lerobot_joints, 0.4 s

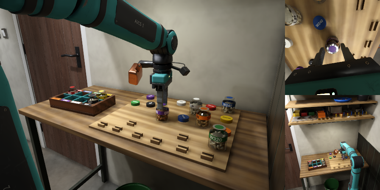R joints 7 -9 115 0 73 -103, 550 -58 78, 0 0 -100, -99 -10 0, 52. Camera -65 -295 331, 84 44 -31, 46 -89 -2
{"j1.pos": 6.7, "j2.pos": -9.0, "j3.pos": 115.4, "j4.pos": -0.2, "j5.pos": 73.4, "j6.pos": -102.5, "grip.pos": 48}

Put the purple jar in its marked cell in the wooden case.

{"j1.pos": 6.7, "j2.pos": -9.0, "j3.pos": 115.6, "j4.pos": -0.1, "j5.pos": 73.2, "j6.pos": -102.0, "grip.pos": 11}
